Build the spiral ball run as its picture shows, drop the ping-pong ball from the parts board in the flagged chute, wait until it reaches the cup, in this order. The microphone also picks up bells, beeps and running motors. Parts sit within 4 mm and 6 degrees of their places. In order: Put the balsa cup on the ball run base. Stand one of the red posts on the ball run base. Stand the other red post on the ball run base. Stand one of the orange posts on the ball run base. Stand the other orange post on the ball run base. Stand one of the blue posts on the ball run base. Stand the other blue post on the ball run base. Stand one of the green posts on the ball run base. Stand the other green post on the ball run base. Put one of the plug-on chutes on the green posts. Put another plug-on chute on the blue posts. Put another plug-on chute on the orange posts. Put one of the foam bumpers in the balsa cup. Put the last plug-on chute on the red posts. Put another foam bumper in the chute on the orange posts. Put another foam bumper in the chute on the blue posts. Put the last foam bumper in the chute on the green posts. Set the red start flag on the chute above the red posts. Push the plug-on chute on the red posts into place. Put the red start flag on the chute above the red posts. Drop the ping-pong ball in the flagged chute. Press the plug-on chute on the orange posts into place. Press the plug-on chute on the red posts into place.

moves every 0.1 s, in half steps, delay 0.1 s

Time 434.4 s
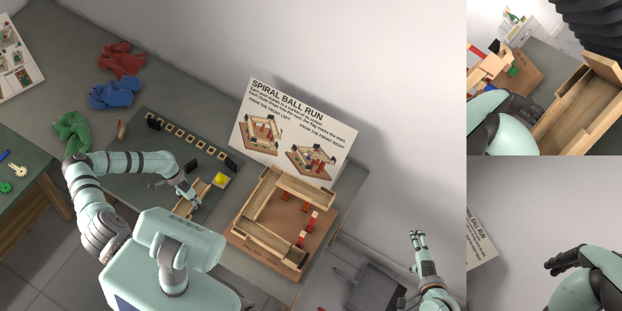C561 R624840369501582558501442582081t513490603i518589604m503590605e586853276 L465931445500600500415500553054t513494604i518427606m504428605e388853436

Lt500495500i500501500m500501500
Lt501488499i500504500m500504500
Lt501482498i500507500m500506500
Li499509499m500506499
Li499510499m500507499
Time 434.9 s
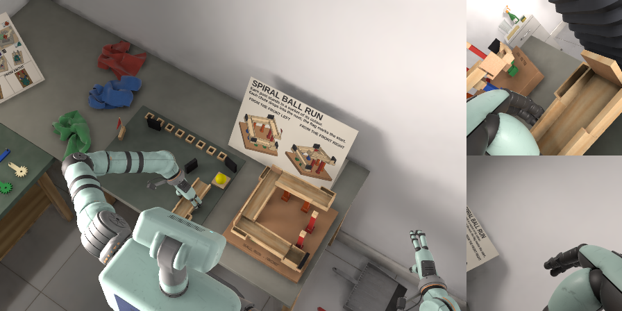C561 R624840369501582558501442582081t513490603i518589604m503590605e586853276 L465931445500600500415500553051t513491605i518428605m503427605e388853436

hold
hold
L503466497
L509432496e495454513
L525416490
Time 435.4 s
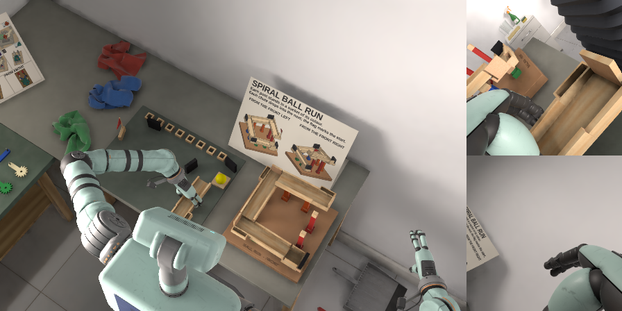C561 R624840369501582558501442582081t513490603i518589604m503590605e586853276 L466924445500600500415500553051t513492605i517428605m503428605e387848437

L544414483
L560424476
L571434473
L578442471
L584450470
